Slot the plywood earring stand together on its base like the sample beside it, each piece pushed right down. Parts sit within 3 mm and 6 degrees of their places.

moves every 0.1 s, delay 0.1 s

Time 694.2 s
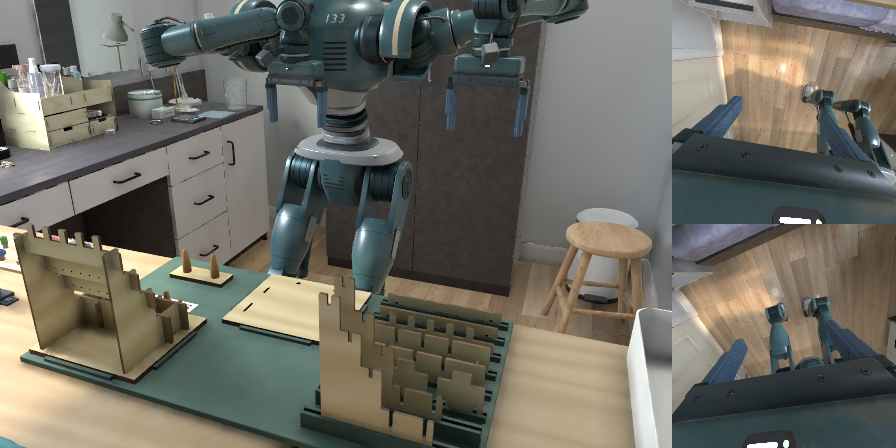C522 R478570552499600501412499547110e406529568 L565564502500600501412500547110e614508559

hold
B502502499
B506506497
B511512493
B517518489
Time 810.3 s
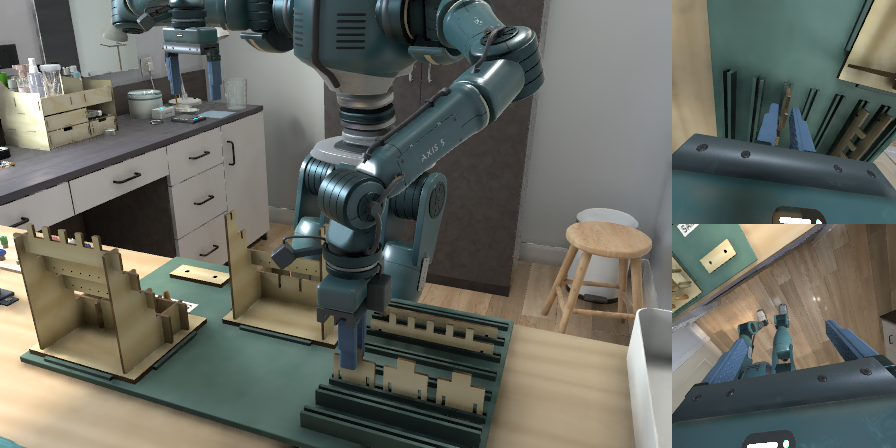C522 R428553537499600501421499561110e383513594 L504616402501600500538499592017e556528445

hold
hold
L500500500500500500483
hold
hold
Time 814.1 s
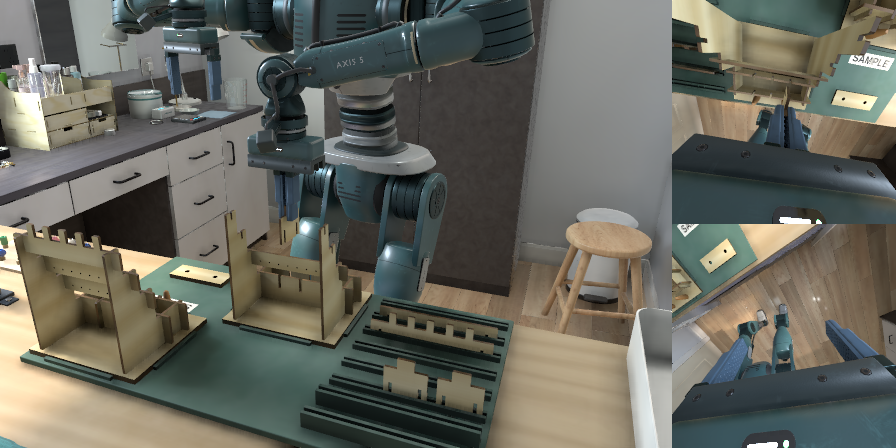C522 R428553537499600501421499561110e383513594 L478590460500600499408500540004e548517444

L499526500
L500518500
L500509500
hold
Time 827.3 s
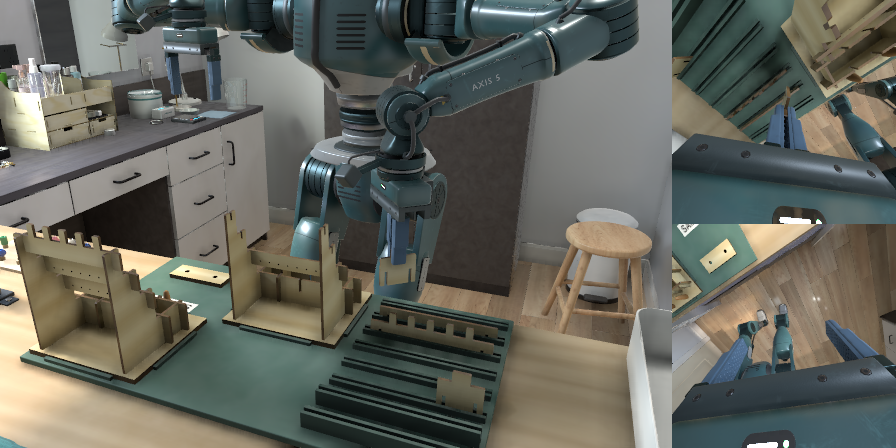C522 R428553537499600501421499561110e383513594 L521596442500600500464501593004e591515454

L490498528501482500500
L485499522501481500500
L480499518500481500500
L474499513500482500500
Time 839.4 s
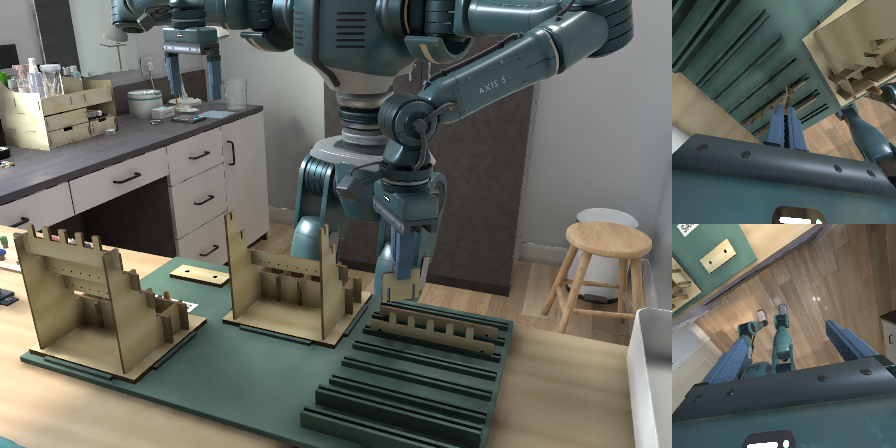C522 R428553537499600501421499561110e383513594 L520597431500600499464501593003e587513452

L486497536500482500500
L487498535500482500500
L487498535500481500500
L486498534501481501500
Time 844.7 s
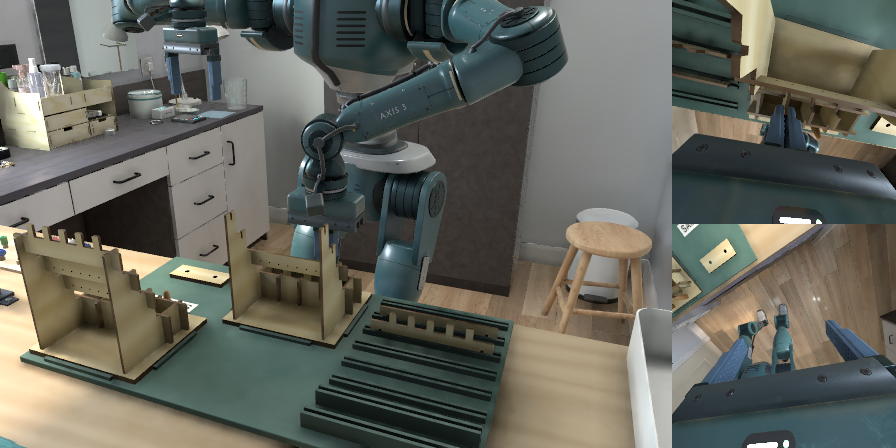C522 R428553537499600501421499561110e383512594 L495609453500600499407500538003e563522445

L502504501
L501505500
hold
hold
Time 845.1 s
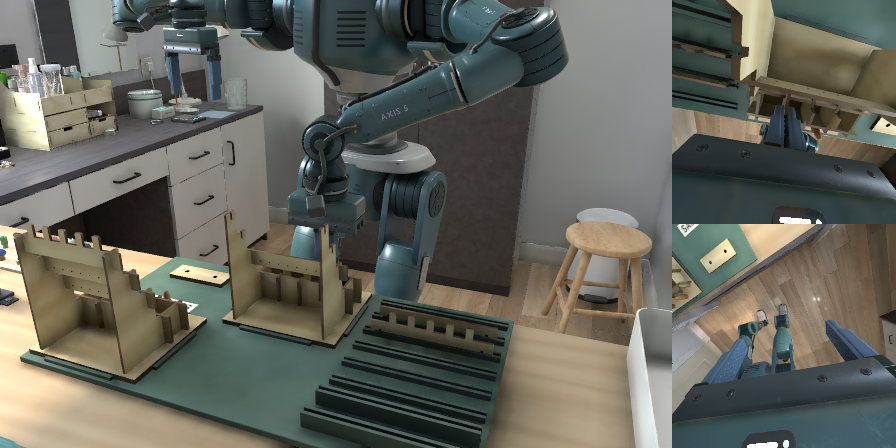C522 R428552537499600501421499561110e383512594 L495610453499600500407500538003e563522445

hold
L501507500
L501510500
L501511500
L500511500
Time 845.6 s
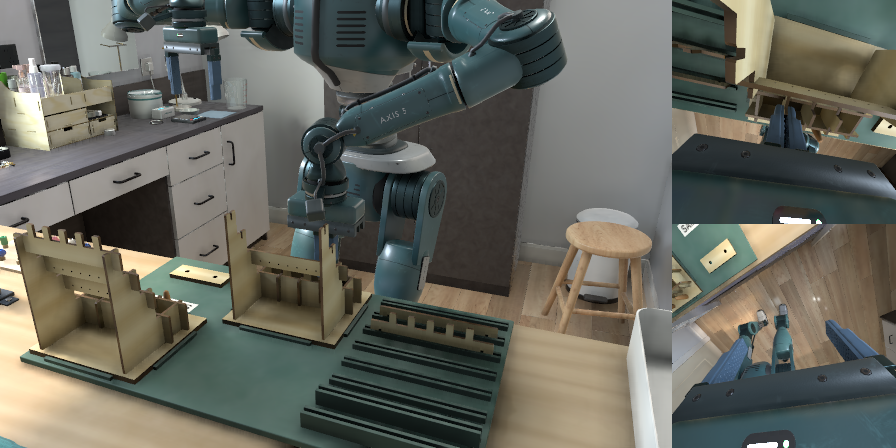C522 R428553537499600501421499561110e383512594 L495611453500600500407500538003e562523445

L501511500
L501511501
hold
hold
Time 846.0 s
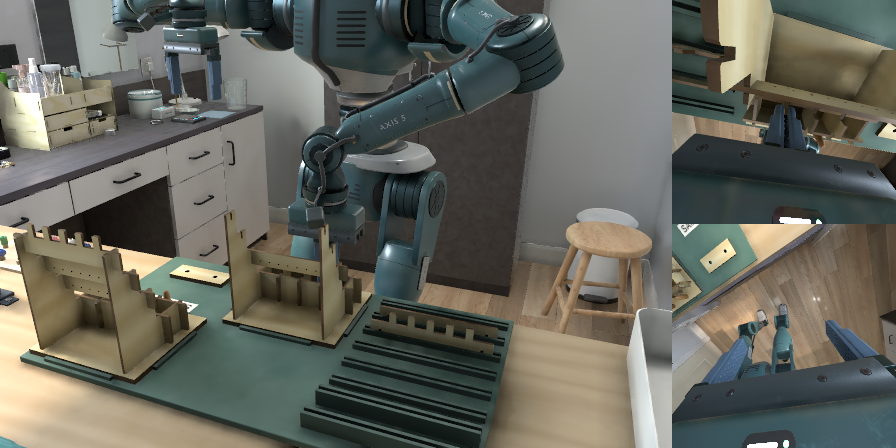C522 R428552537499600501421499561110e383512594 L495614453500600499407500538003e562524445

L501503500
L501500500500500499514
hold
hold
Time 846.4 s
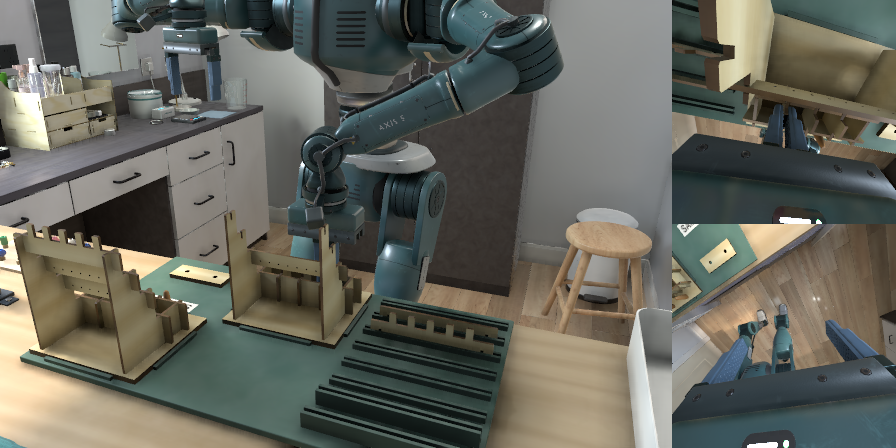C522 R428553537499600501421499561110e383512594 L495614453500600499407501538015e562524445

hold
hold
hold
L500491501
L501481501
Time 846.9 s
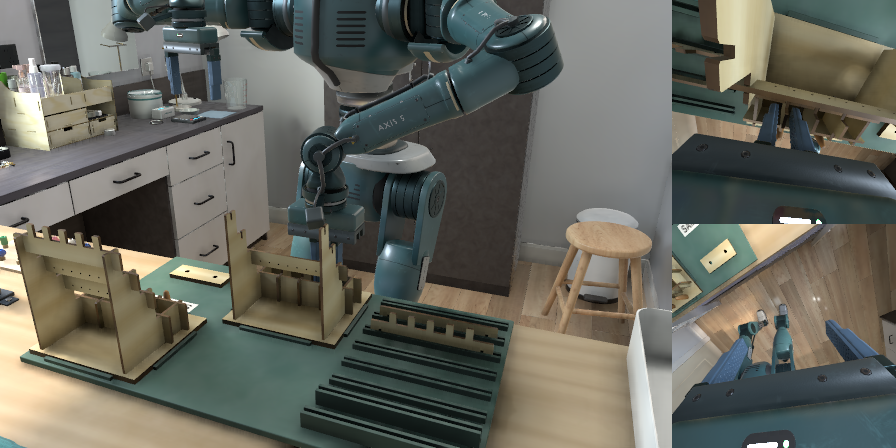C522 R428553537499600501421499561110e383512594 L495612453500600499407501538017e562523445

L502473500500501501500e508484499
L503469499500504500500
L508477496500509500500
L514489494501515500500
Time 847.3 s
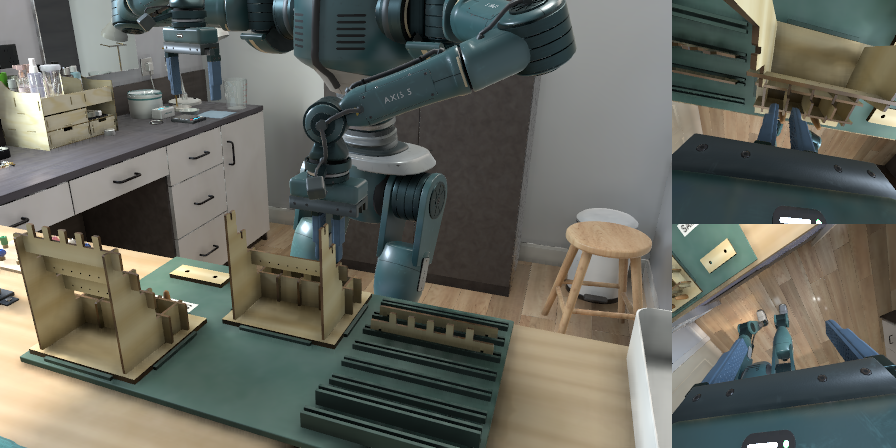C522 R428552537499600501421499561110e383513594 L497601453500600499410500544017e567517445

L517499493501518500500
L517503493500518500500
L517505493500519499500
L517506493500519499500
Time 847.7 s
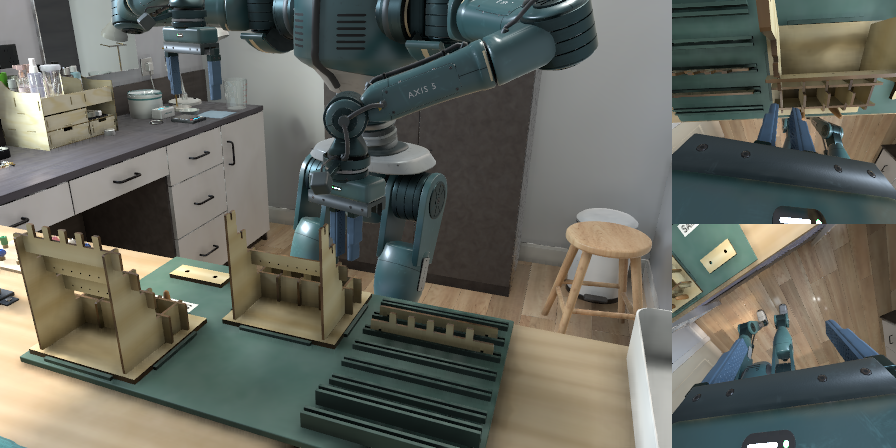C522 R428553537499600501421499561110e383513594 L505601450500600500426500568017e574517447

L517506492500519500500
L518505492500519500500
L518505493500518500500e512497505
L517505493500518500500
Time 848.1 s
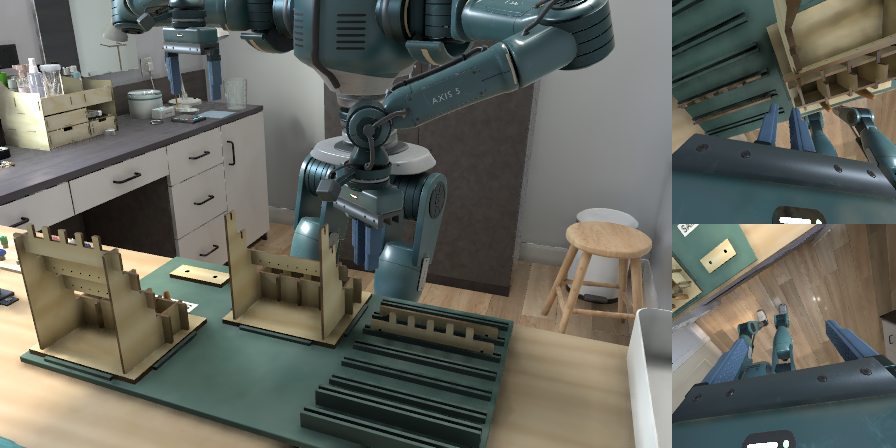C522 R428552537499600501421499561110e383513594 L513603446500600501448500586017e581516449

L516505492500519500500
L517506493500519500500
L517505493500519500500
L518505492500519500500
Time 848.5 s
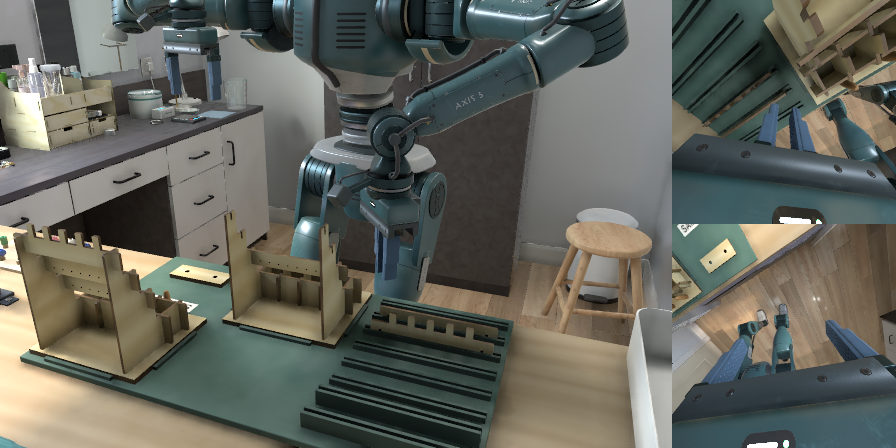C522 R428553537499600501421499561110e383513594 L520606443500600501475499597017e587516452

L518505492500519500500
L517505493500518500500
L517505493500518500500
L517505493500519500500
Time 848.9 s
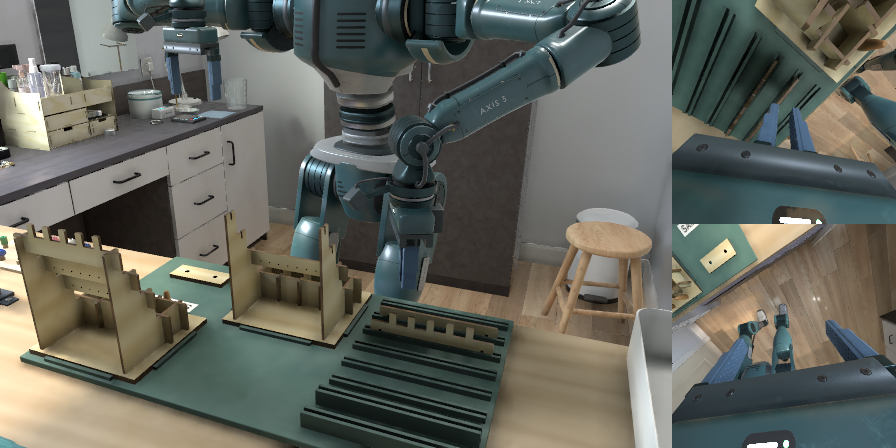C522 R428553537499600501421499561110e383513594 L528608440500600501503499600017e592516455

L517505493500519500500
L517505493500519500500
L515507494500517500500
L513510494500514500500e504497502
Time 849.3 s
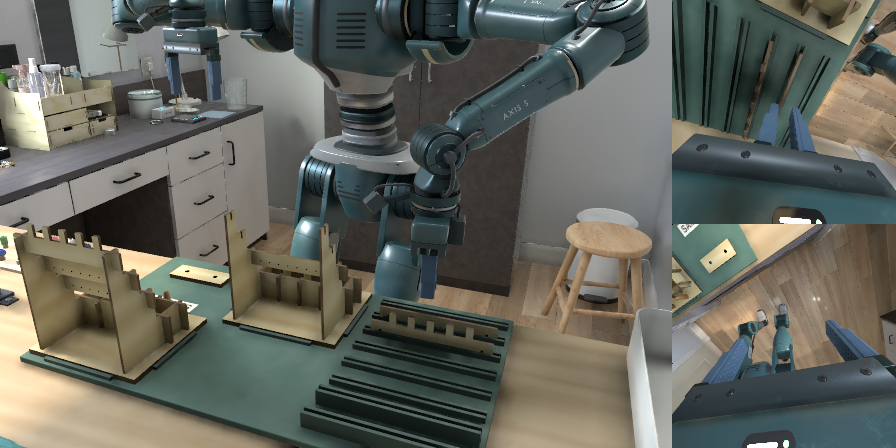C522 R428553537499600501421499561110e383513594 L535610437500600501531499595017e596517458

L508513496500508500500
L502513498499503500500
L500509500
L500503501500500500500
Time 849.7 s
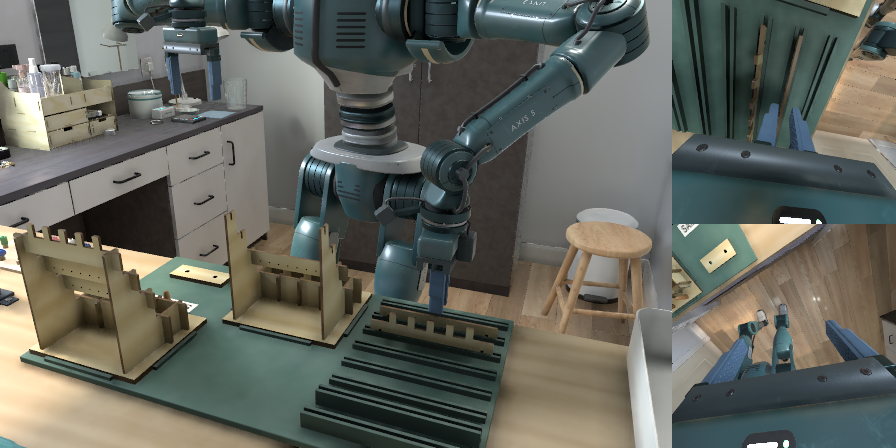C522 R428553537499600501421499561110e383513594 L537615436500600501538499592017e595517457

hold
hold
hold
L499506499
L499512499499500500500
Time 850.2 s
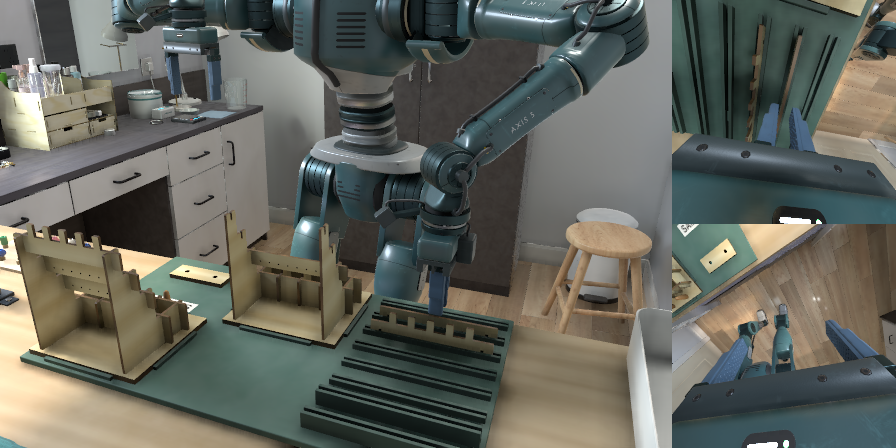C522 R428553537499600501421499561110e383513594 L537616436500600501538499592017e594517457

L499514499
L499512500
L500507500
hold
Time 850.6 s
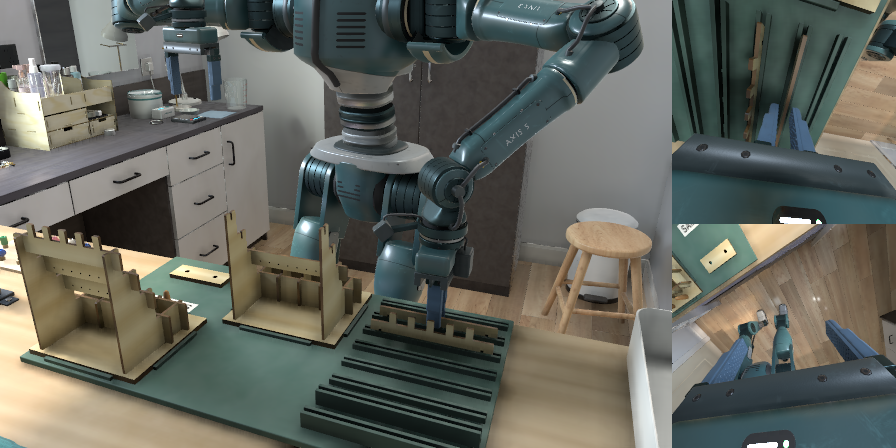C522 R428553537499600501421499561110e383513594 L537621435500600500538500592017e592519455

hold
L500499500500500500483
hold
L500500500
hold
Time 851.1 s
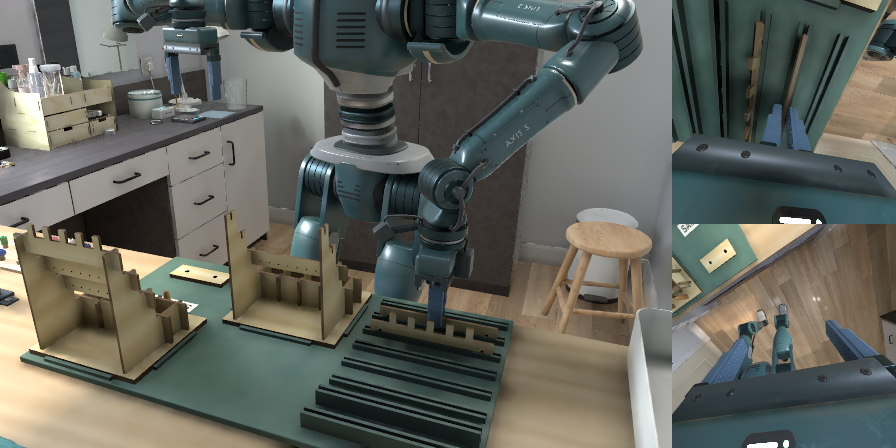C522 R428553537499600501421499561110e383513594 L537621435500600500538500592004e592519455

hold
hold
L500492500
L500483500
L500474501
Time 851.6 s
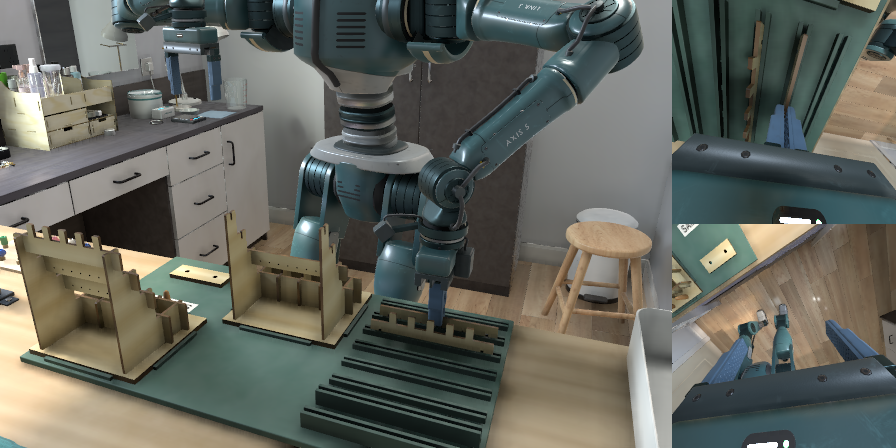C522 R428553537499600501421499561110e383513594 L537619435500600500538500592003e594518456

L499467501
L496463501
L492462501
L486463502
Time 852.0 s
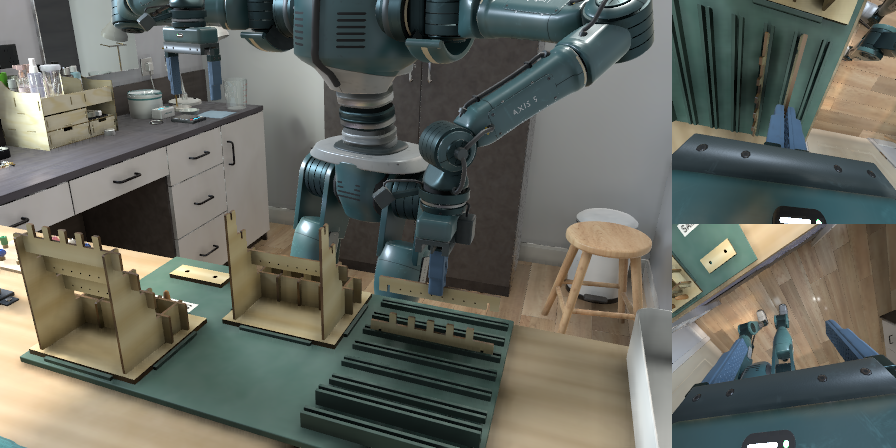C522 R428553537499600501421499561110e383513594 L535604436500600500538500592003e599514460

L480464502
Re499500500 L473468503e485490489
L466473504
L460479504
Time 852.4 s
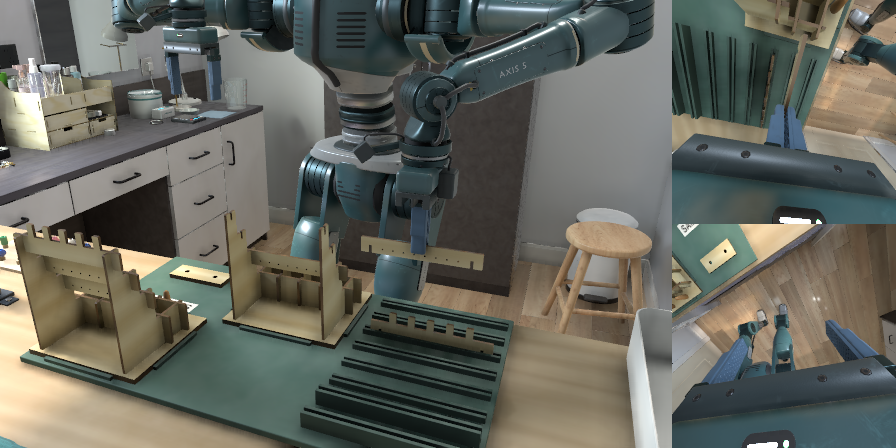C522 R428552537499600501421499561110e383513594 L525589437500600500538500592003e593511456

L455483504
L453486505
L452488505e456491483
L452490505e455492486
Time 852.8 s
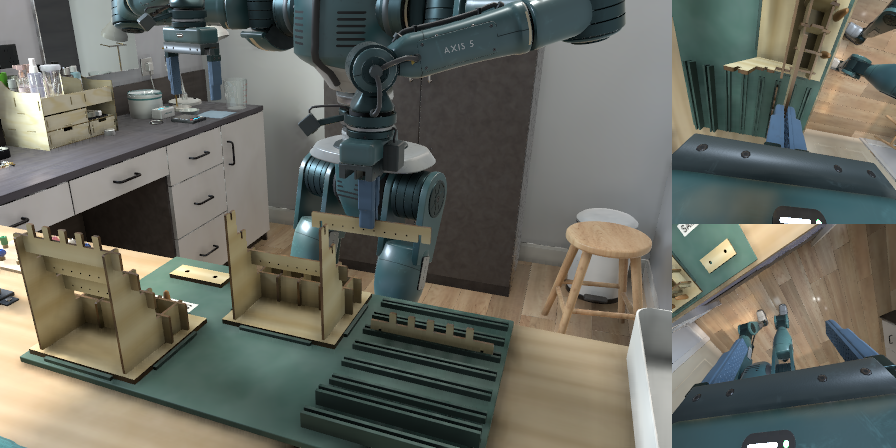C522 R428553537499600501421499561110e383512594 L505582439500600500538500592003e575507447

L453490505500500501500e458492490
L459491505
L465493503
L475503502
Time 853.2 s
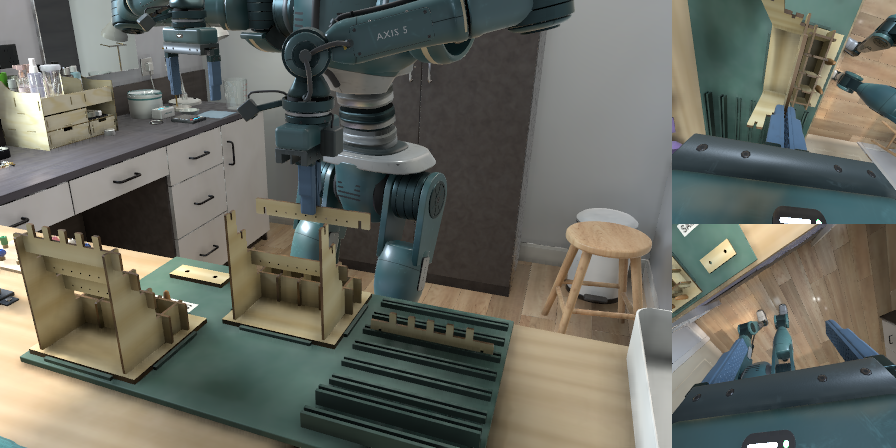C522 R428553537499600501421499561110e383513594 L486577441500600500538500592003e558505444

L484511502
L493515501
L498514500
L500508499
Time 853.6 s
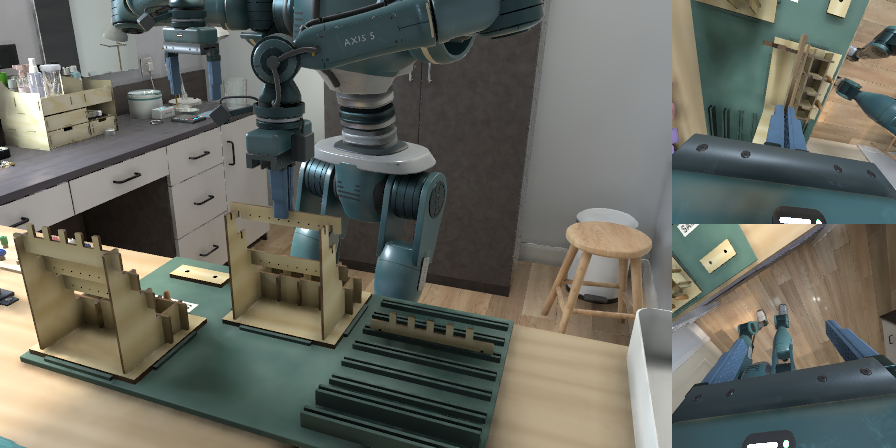C522 R428553537499600501421499561110e383513594 L480582442500600500538500592003e553508444

hold
hold
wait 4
L500501500
L500503499
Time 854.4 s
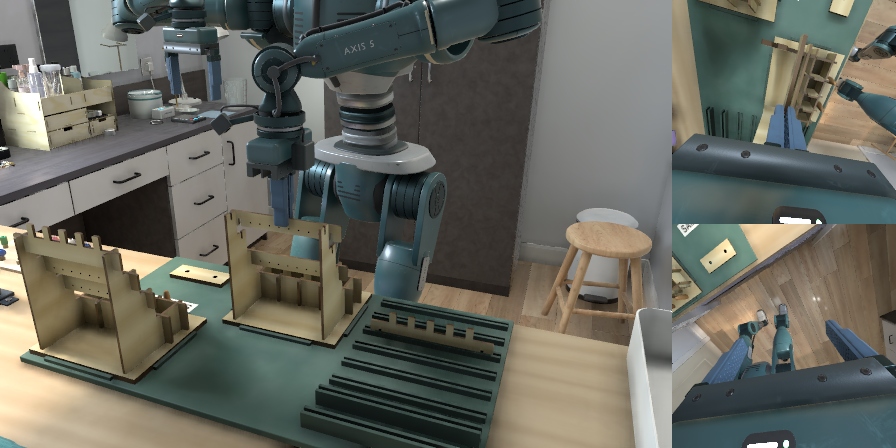C522 R428553537499600501421499561110e383513594 L480583442499600500538500592003e553508444

L499503499
L499503500500499499500
L499504500
L500507500500500500500
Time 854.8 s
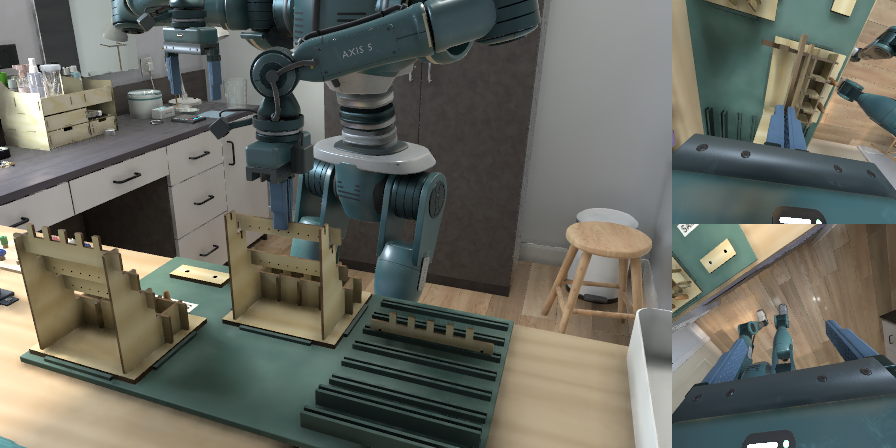C522 R428553537499600501421499561110e383513594 L480585441500600500537500593003e552509444

L500508500
L500507500
L500509500
L500510500
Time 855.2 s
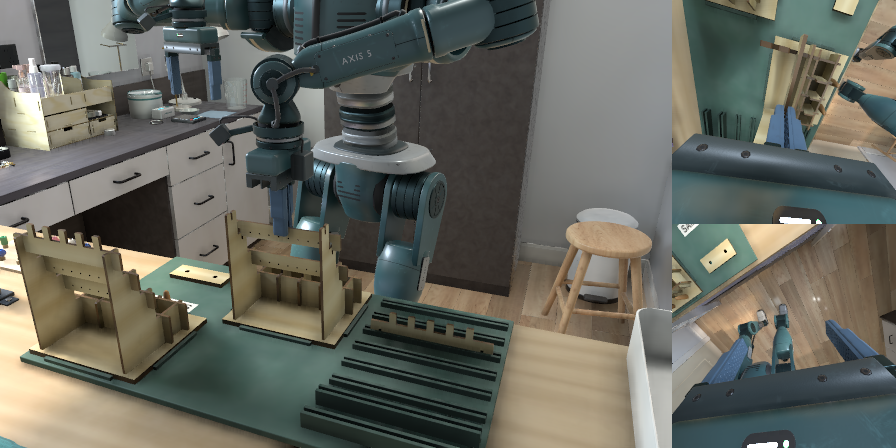C522 R428552537499600501421499561110e383513594 L479588441500600500538500593003e552510443

L501511500
L501512500
L501510500
hold
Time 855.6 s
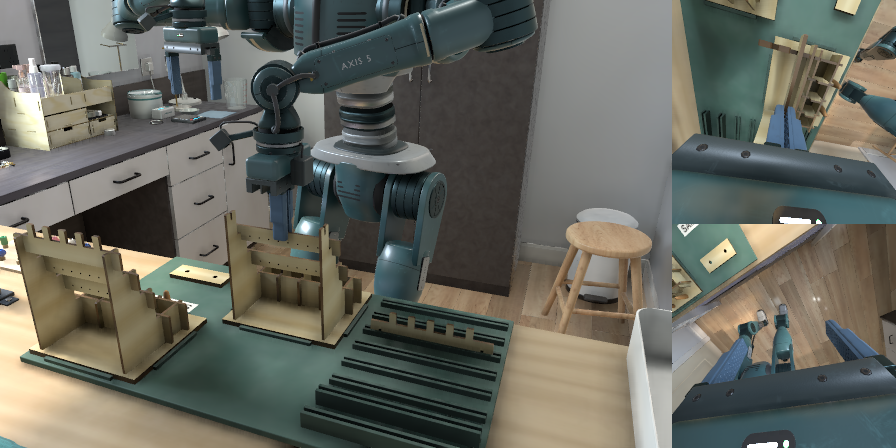C522 R428553537499600501421499561110e383513594 L479589441500600499538501593003e551511443

hold
L501505500
L501501500
L501500500
hold
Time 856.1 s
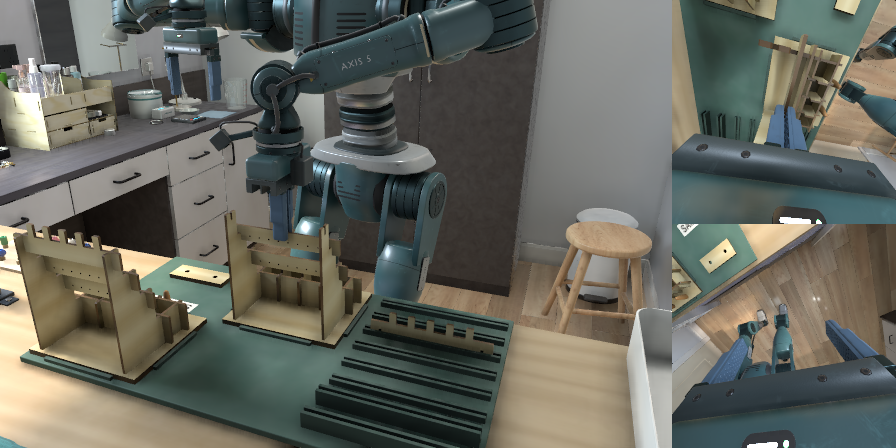C522 R428553537499600501421499561110e383513594 L479589441500600500538500593003e552511443

L502501499
L503502499
L503503499
L503504499
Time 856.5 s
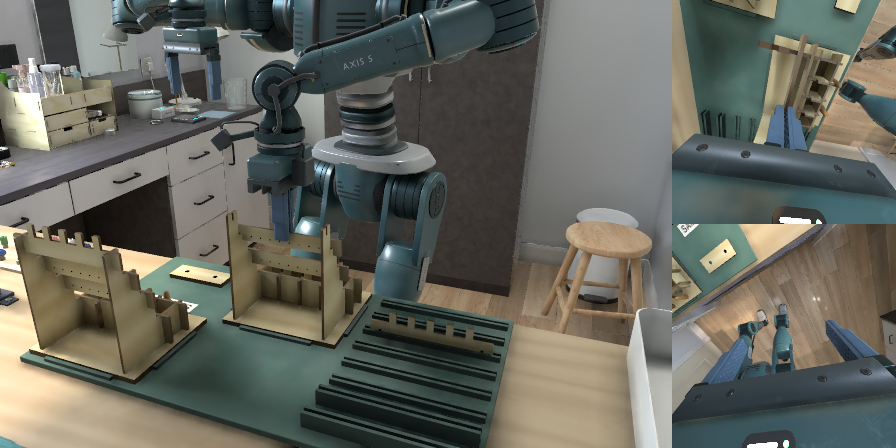C522 R428552537499600501421499561110e383513594 L480589441500600500538500593003e552511443

L503505499e500499500
L503506499e500500500
L501507500e498501500
L498508501
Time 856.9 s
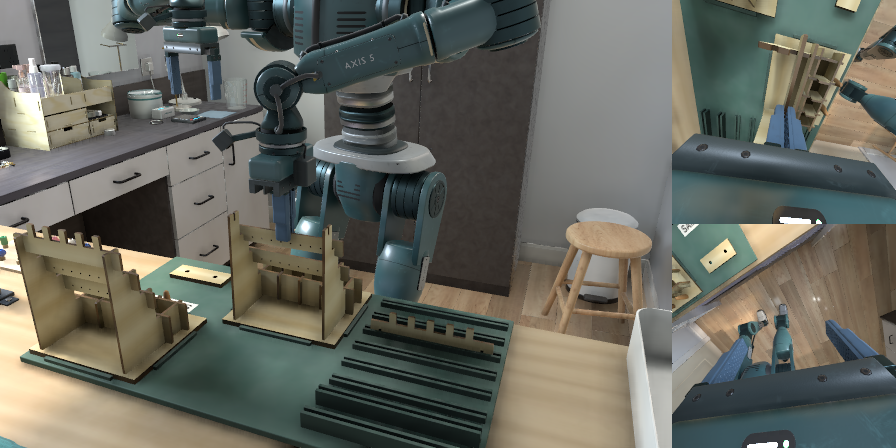C522 R428553537499600501420499561110e383513594 L480589441500600500538500593003e552510443

hold
L500508501
hold
hold
L502508500
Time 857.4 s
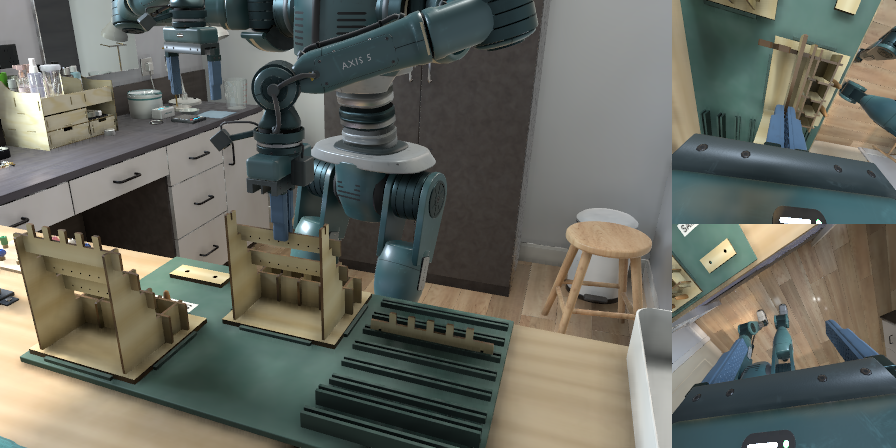C522 R428553537499600501421499561110e383513594 L480589441500600500538501593003e552510443

L503508499
L504508499
L504507499
L505505499
hold
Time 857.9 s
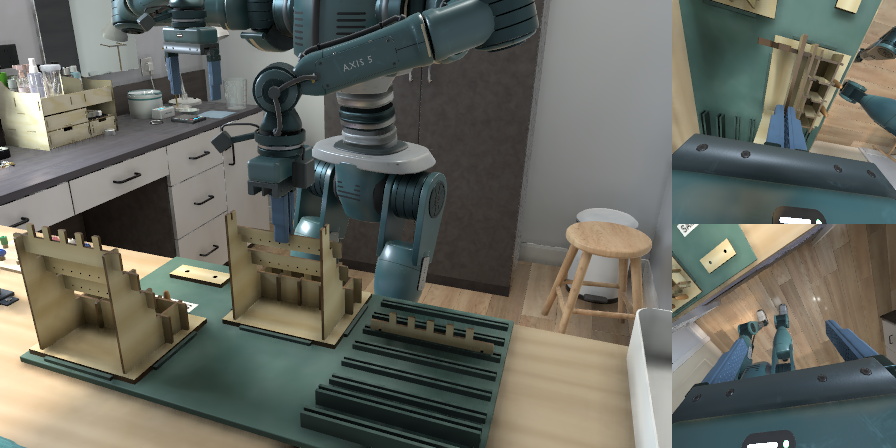C522 R428553537499600501421499561110e383513594 L480589441499600500538500593003e552511443

L502505500
L498504501
L497503502
hold
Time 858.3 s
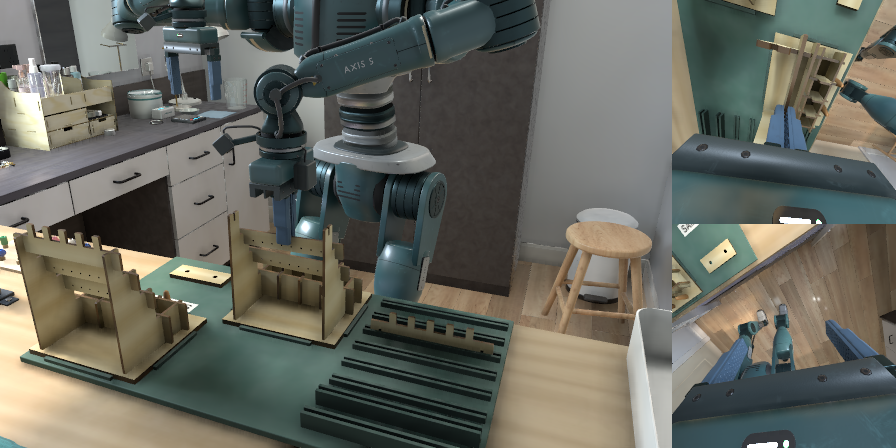C522 R428553537499600501421499561110e383513594 L480590441501600499538500593003e551511443

hold
L499505501
L499506501
L499509501
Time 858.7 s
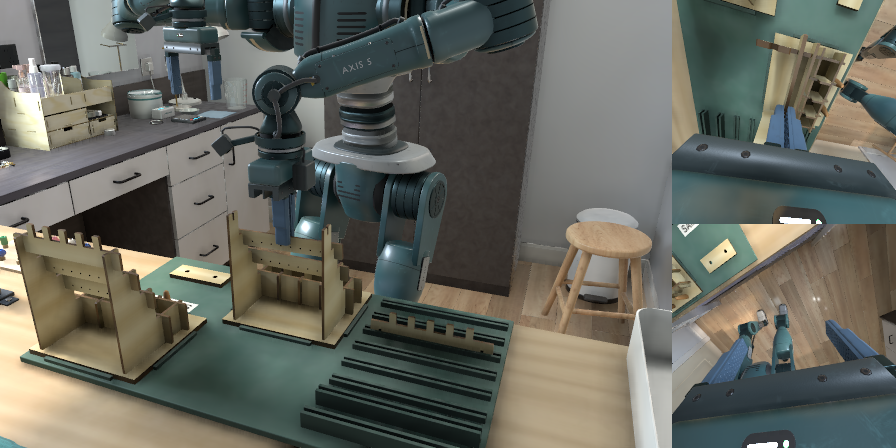C522 R428552537499600501421499561110e383513594 L480590441500600499538500593003e552511443

L498510501
L499508501
hold
hold
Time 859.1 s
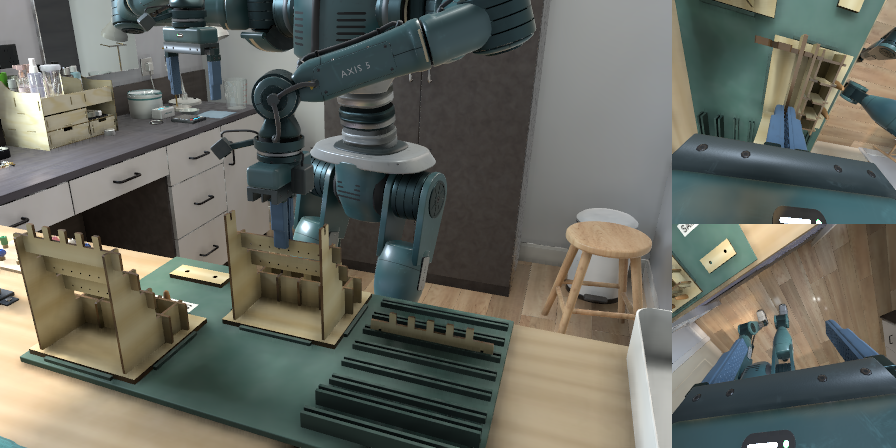C522 R428553537499600501421499561110e383513594 L480592441500600499538501593003e551512443

L501502501
L501500501500500500514
hold
L500499500
hold
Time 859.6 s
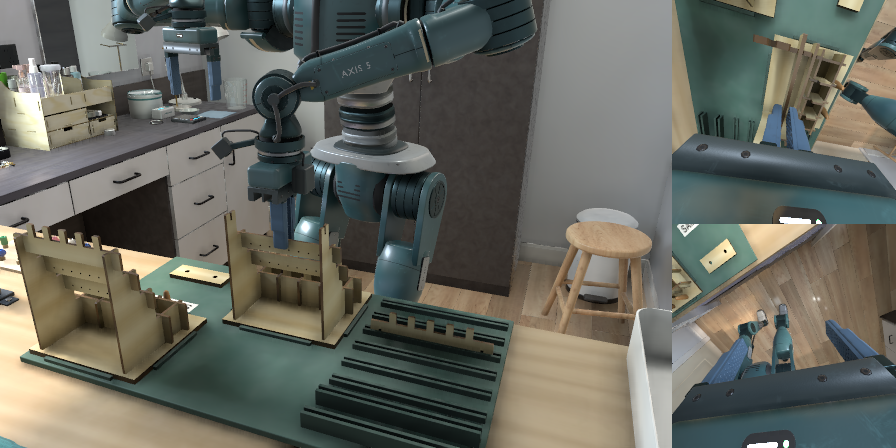C522 R428553537499600501421499561110e383513594 L480592441500600499538501593017e551512443

L500500500
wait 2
L500500500
hold
L500499500
L500491500
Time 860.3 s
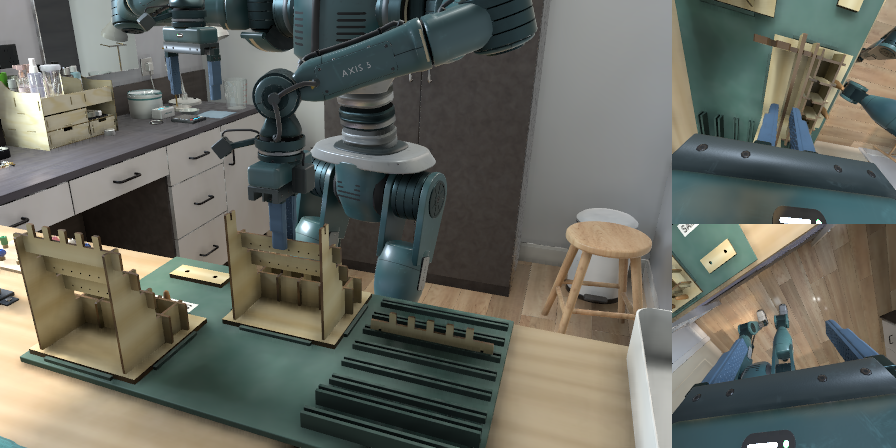C522 R428553537499600501421499561110e383513594 L480591441500600499538501593017e551512443

L501483500
L505477500
L512475500
L524483500
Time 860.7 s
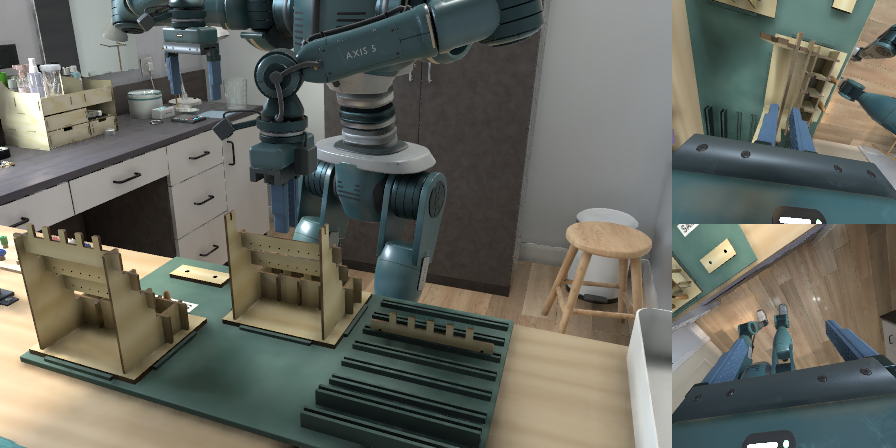C522 R428553537499600501421499561110e383513594 L482582441500600499538501593017e556508444

L535493500e536493505
L545501498
L549507495
L548516490
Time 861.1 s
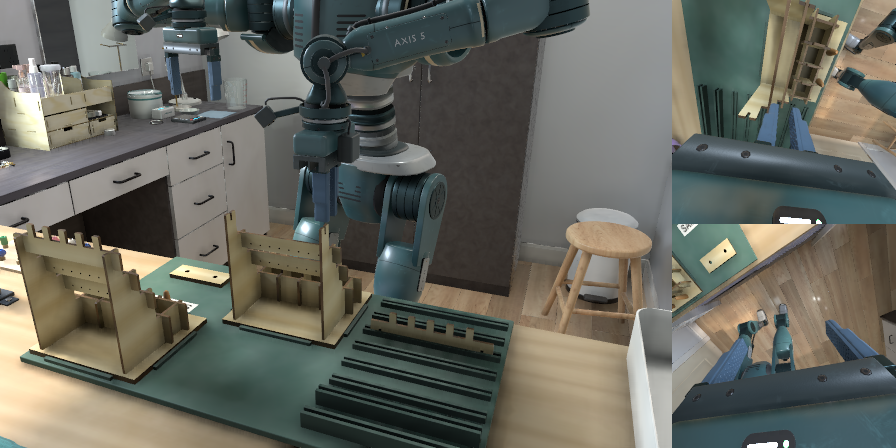C522 R428553537499600501421499561110e383513594 L501582440500600499538501593017e574507447

L544525486
L541530482e526509511
L538532480
L536533481
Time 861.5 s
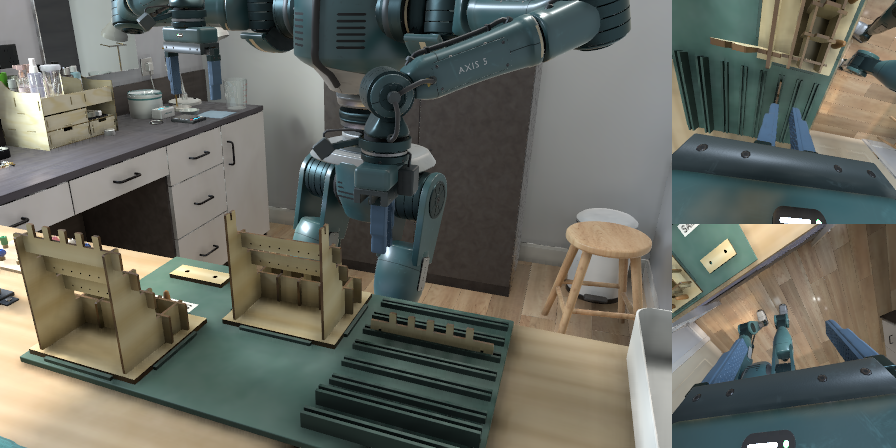C522 R428552537499600501421499561110e383513594 L519594433500600500538500593017e587512452

L535532482
L529528484500500500500
L521524488
L511520494
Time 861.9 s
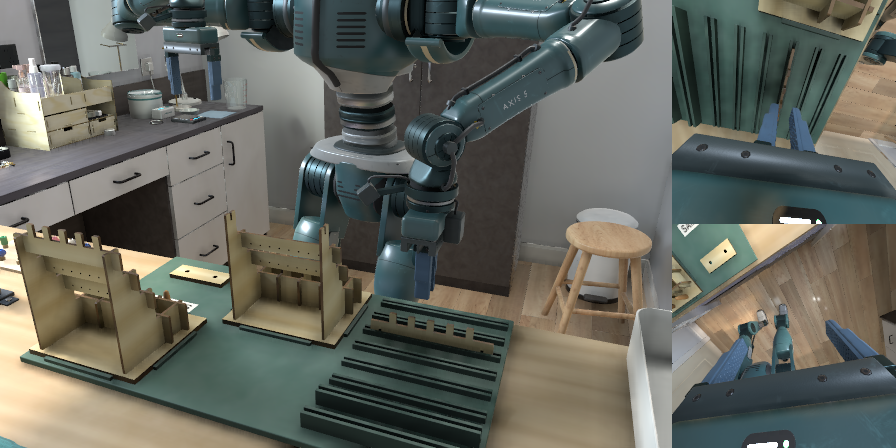C522 R428553537499600501421499561110e383513594 L532607426500600500538500593017e592515455

L503516498
L499509500
hold
hold
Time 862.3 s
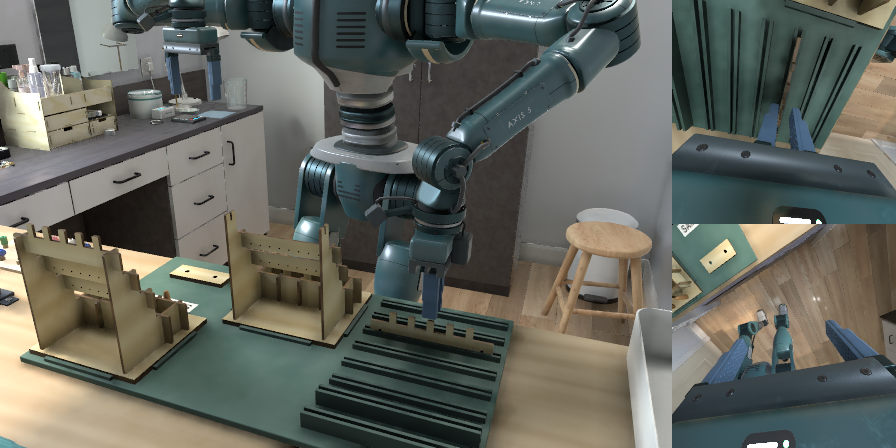C522 R428553537499600501421499561110e383513594 L533611426500600500538500593017e591517454

hold
hold
L500506499
L499512499
L499517499
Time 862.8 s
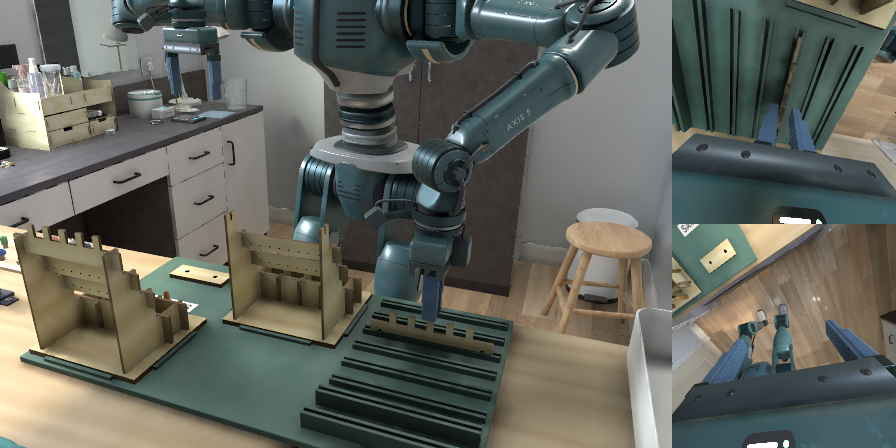C522 R428553537499600501421499561110e383513594 L533614425500600500538500593017e590518454

L499519500e490505495
L501517500e490504495
L500511500
L500505500
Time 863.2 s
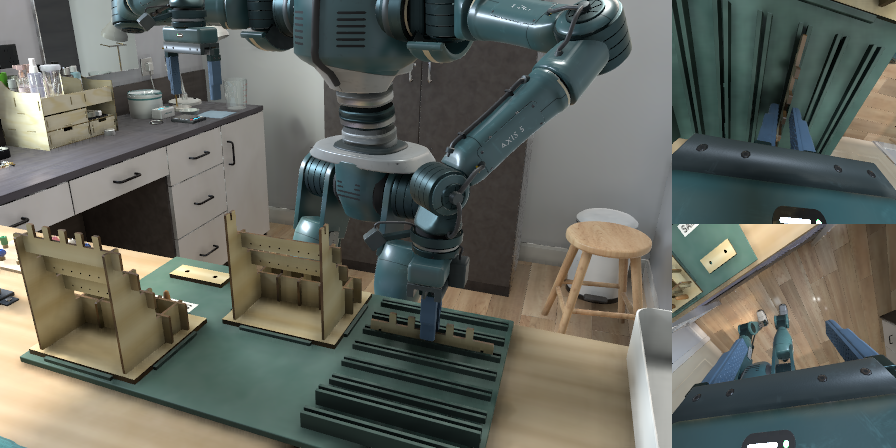C522 R428553537499600501421499561110e383513594 L533621425500600500538500593017e586519452

hold
hold
L500500500500500499483
hold
hold
